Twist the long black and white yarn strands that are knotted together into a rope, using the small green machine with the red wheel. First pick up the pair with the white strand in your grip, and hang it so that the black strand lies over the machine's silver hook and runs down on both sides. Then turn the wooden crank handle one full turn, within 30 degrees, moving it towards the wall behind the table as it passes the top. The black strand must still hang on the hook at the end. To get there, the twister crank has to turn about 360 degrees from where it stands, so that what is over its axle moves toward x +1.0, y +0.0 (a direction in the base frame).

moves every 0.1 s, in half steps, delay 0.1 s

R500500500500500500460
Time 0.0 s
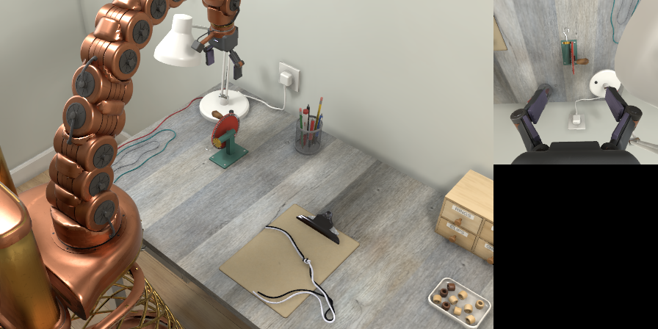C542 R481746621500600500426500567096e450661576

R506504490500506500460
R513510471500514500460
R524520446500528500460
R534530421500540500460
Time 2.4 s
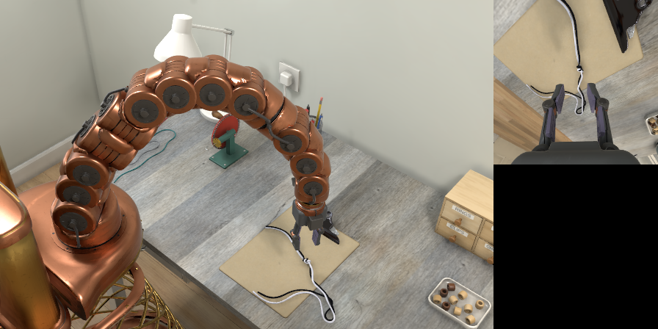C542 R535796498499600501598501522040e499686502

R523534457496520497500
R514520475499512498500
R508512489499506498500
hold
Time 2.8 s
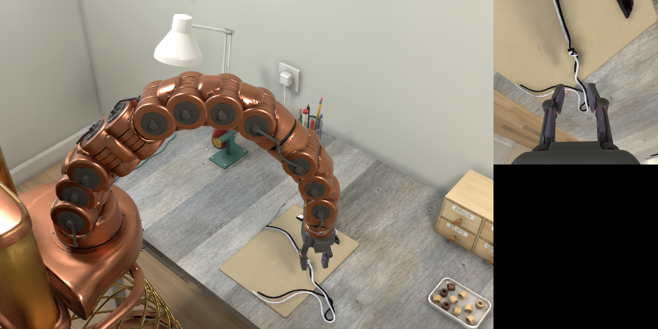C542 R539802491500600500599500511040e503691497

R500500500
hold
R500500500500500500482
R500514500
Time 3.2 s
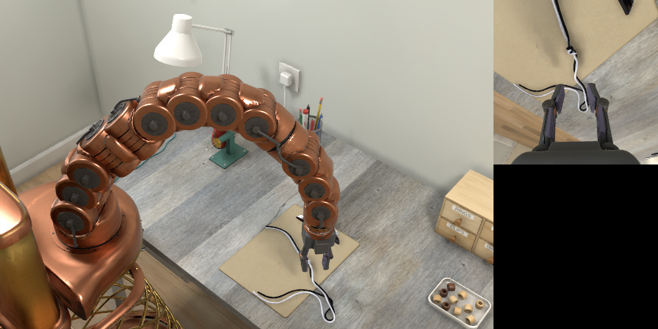C542 R539802491500600500599500511039e503691497

R499532503
R499546503
R499554503
R498550501
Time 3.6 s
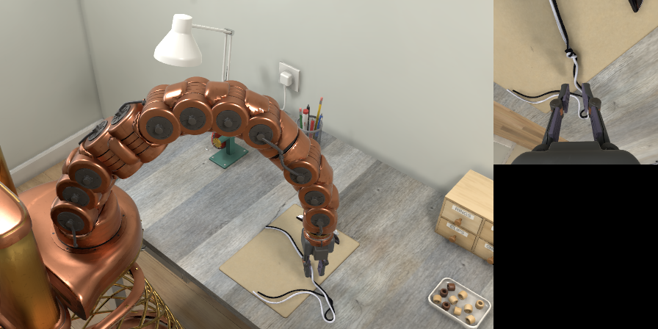C542 R539810492500600500599500511022e506698497

R496540502
R498522501
R500508500
R502504499500500500490
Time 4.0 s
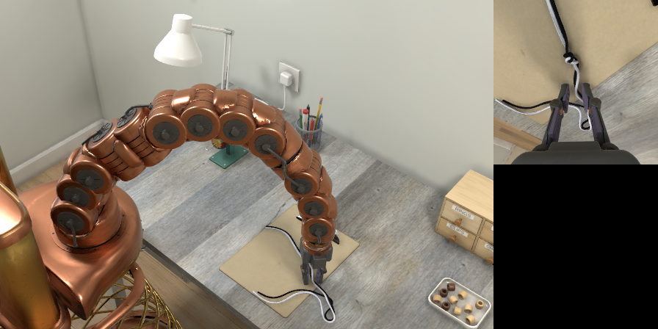C542 R538816492500600500599500511022e507702497

R502504499500500500490
R502504499500500500490
R500504500500500500481
hold
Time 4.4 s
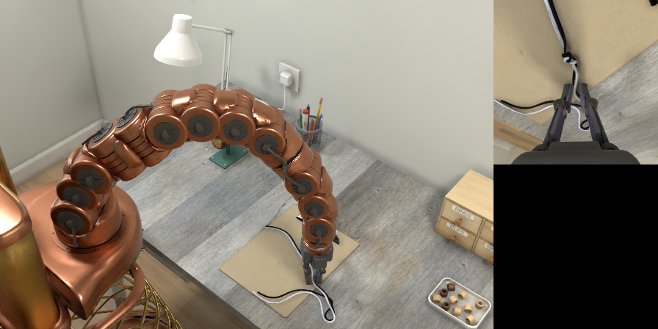C542 R539816492500600500599500511012e507702497

hold
hold
hold
hold
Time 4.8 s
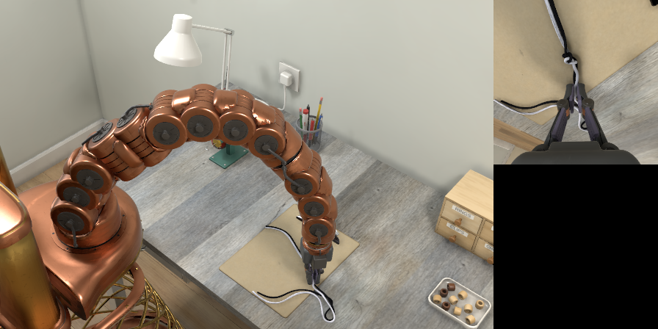C542 R539816492500600500599500511004e507702497

hold
R496484502
R492460506
R486434516502498499500
R480422528504494503500
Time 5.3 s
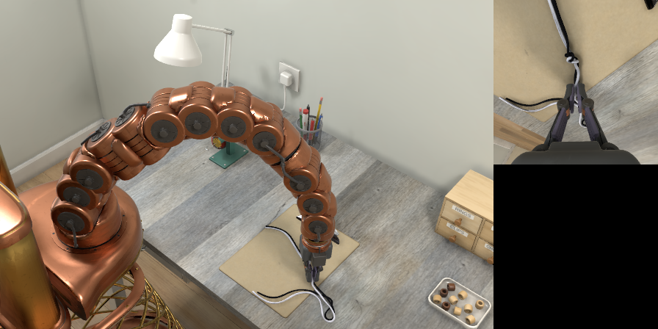C542 R537810493500600500599500511004e504695498

R469418545506490504500
R453426559510486506500
R443436569512482507500
R441440574513480509500
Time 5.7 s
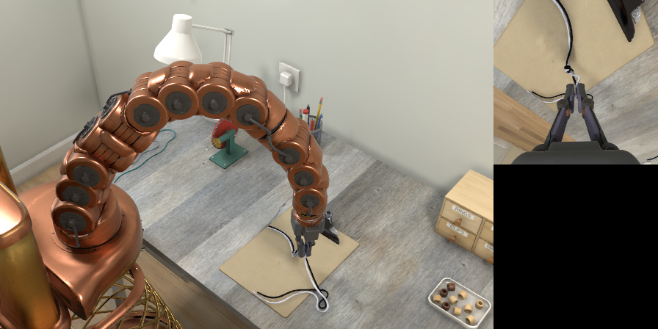C542 R530794503498600505598501519004e494681503

R440440577514480511500
R438440578514480511500
R435444577516480510500
R438444578515480508500
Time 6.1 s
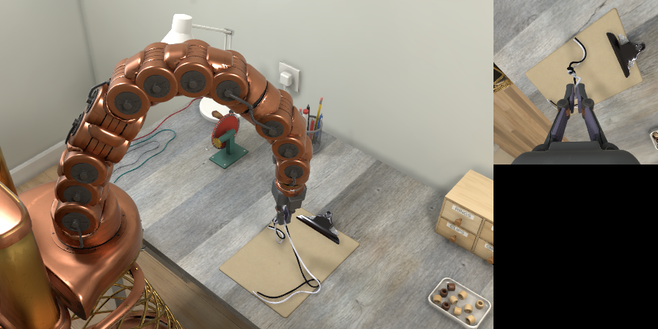C542 R517782519492599513594504533004e484671508

R436448579514480511500
R434454579514480511500
R434460579515482508500
R434466582512482507500
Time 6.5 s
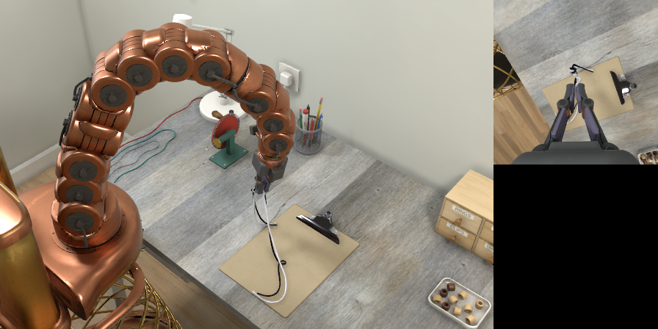C542 R504772535484596521588504547004e475664513

R432472583513482509500
R430478584513482509500
R428484585512484507500
R427490587512484507500
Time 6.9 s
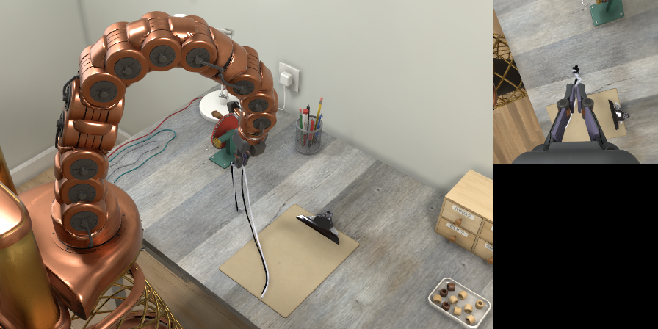C542 R490767553477594527582504558004e469662521

R427494587512484507500
R428498589512486507500
R425498588510486506500
R429498587510486506500
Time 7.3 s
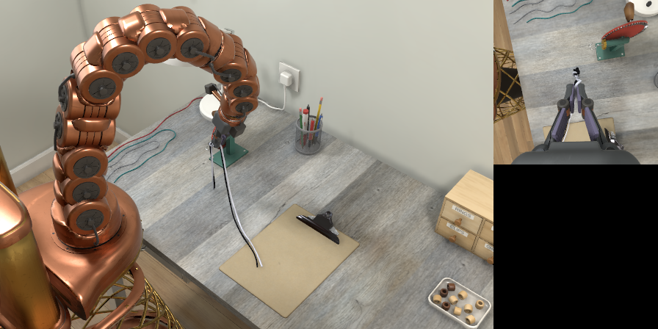C542 R475766572470590531575502566004e464662530

R443500584512486505500
R465500578510490506500
R488500566506494504500
R508500556505496502500
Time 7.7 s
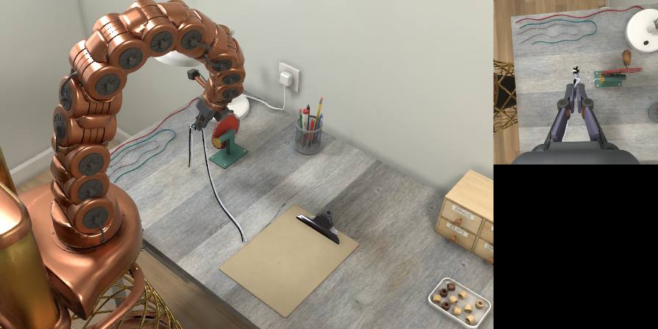C542 R465765589464587533569501573004e464664540

R525500550
R531500545
R525500532
R519500520
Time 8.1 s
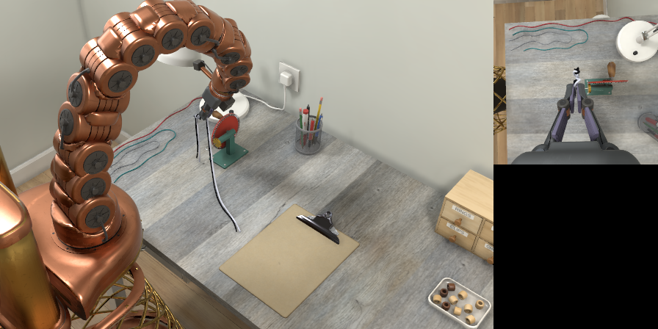C542 R470766598463587533568501574004e468667547

R509500509
hold
hold
hold
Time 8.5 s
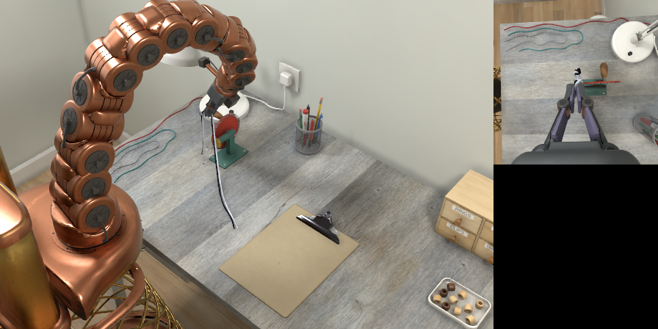C542 R472766600463587534568500573004e469667547

hold
hold
hold
hold
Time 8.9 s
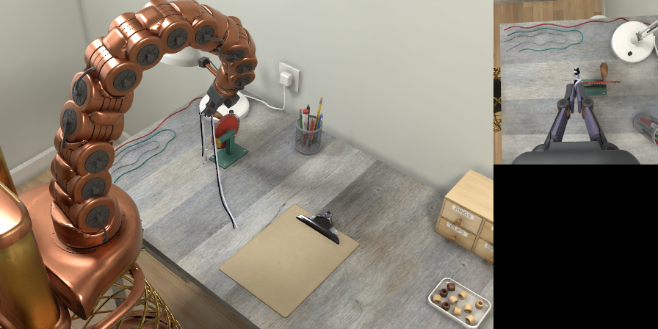C542 R472766600463587534568500573004e469667547

hold
hold
hold
hold
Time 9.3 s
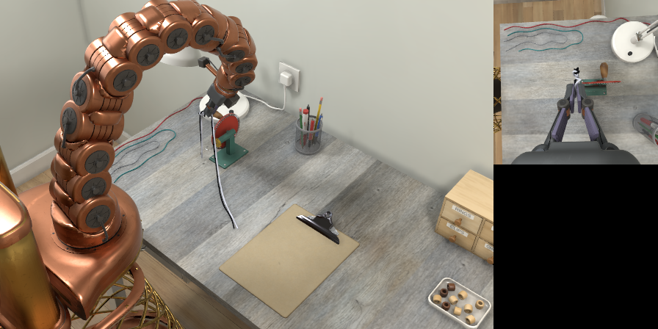C542 R472766600463587534568500573004e469667547

hold
hold
hold
hold
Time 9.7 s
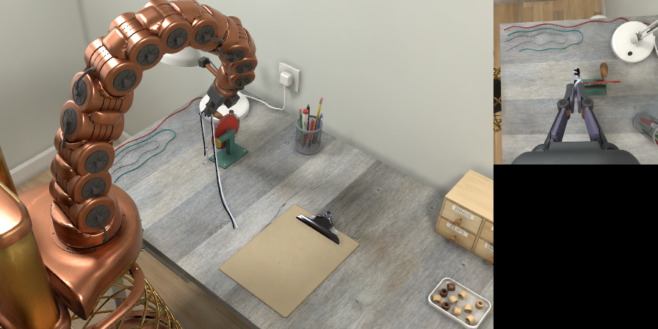C542 R472766600463587534568500573004e469667547

hold
hold
hold
hold
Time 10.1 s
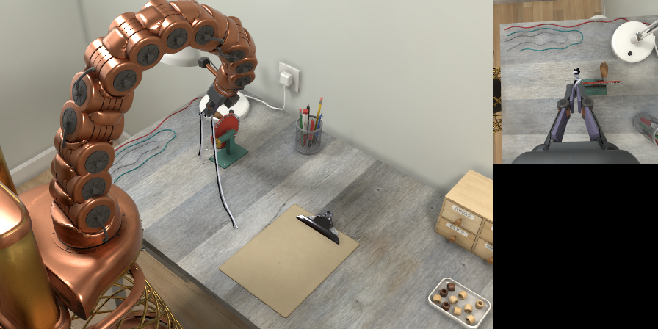C542 R472766600463587534568500573004e469667547

hold
hold
hold
hold
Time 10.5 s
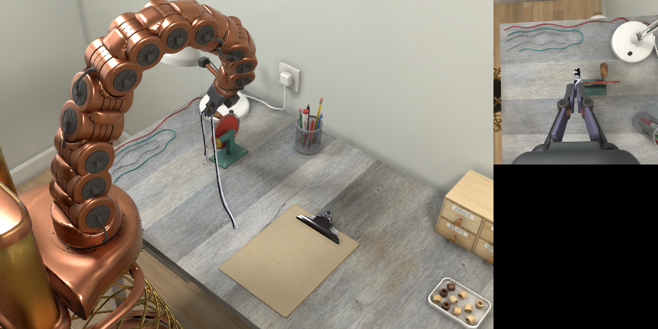C542 R472766600463587534568500573004e469667547

hold
hold
hold
hold
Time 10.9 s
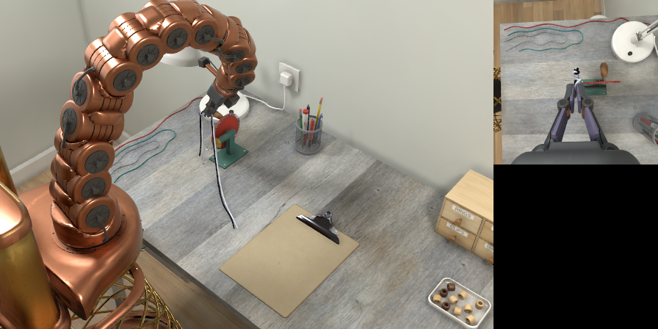C542 R472766600463587534568500573004e469667547

hold
hold
hold
hold
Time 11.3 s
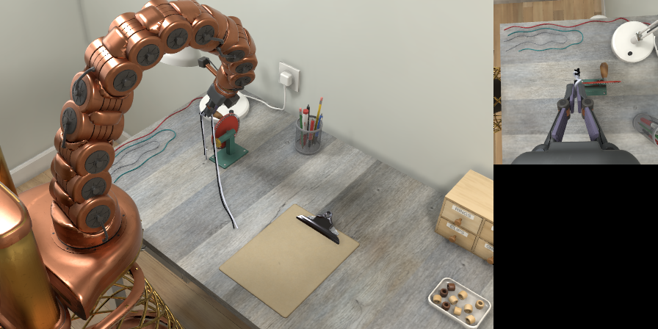C542 R472766600463587534568500573004e469667547

hold
hold
hold
hold
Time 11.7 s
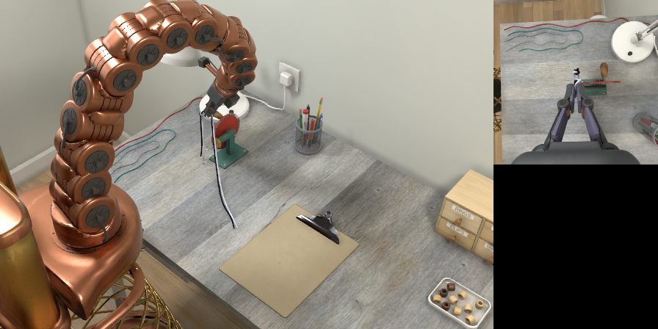C542 R472766600463587534568500573004e469667547

hold
hold
hold
hold
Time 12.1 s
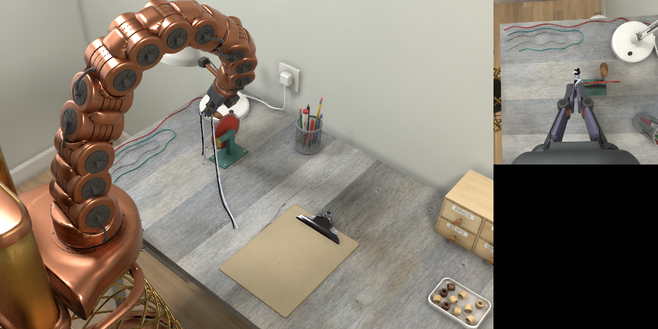C542 R472766600463587534568500573004e469667547

hold
hold
hold
hold
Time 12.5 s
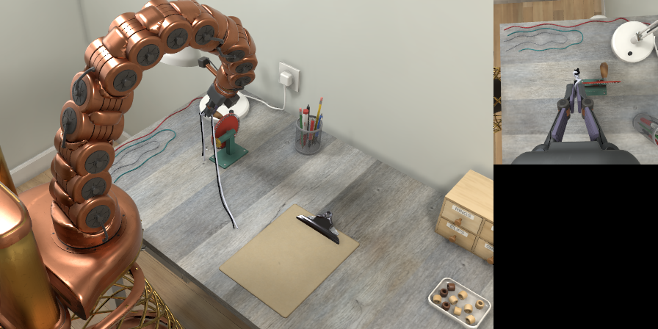C542 R472766600463587534568500573004e469667547

hold
hold
hold
hold
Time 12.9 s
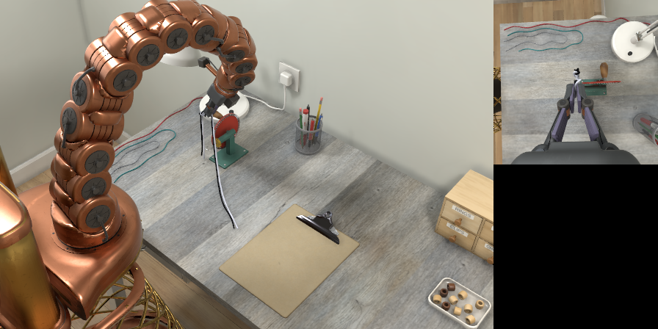C542 R472766600463587534568500573004e469667547

hold
hold
hold
hold
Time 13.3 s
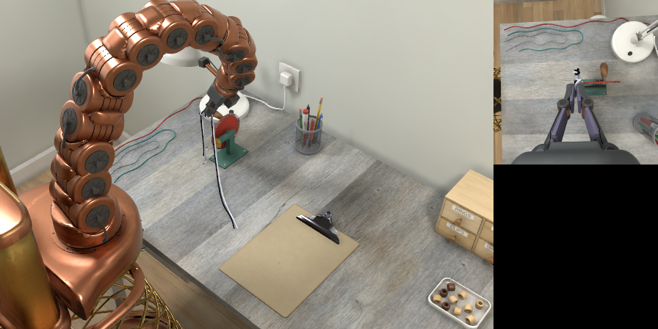C542 R472766600463587534568500573004e469667547

hold
hold
hold
hold
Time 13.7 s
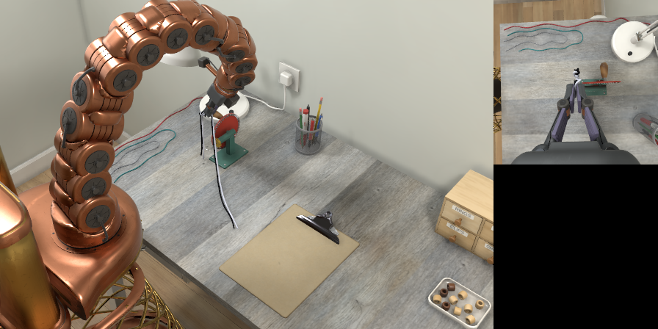C542 R472766600463587534568500573004e469667547

hold
hold
hold
hold
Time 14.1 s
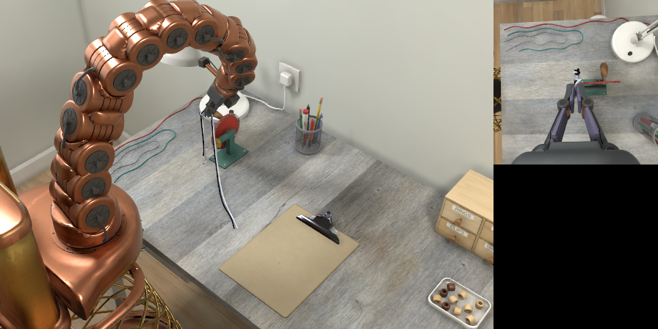C542 R472766600463587534568500573004e469667547

R512512492
R523526484
R533534477
R535538476
